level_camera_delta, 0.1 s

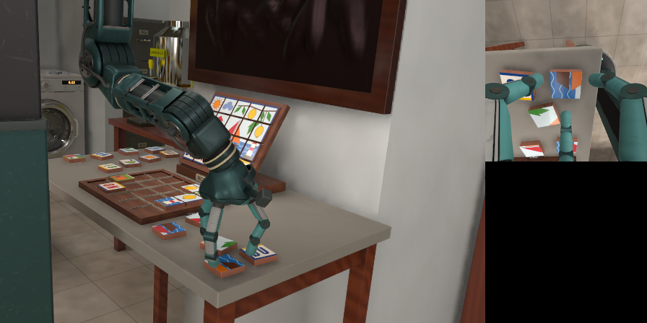R -8 355 779, 0 100 0, -99 0 -16, 74, tips 0 -45 152, 39 23 153, -39 22 153. Base. Camera 1195, 2 24 97, 100 -6 0

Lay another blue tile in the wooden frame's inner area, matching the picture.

R500509501500501500496t500502500i497498500m503498500 B500500500
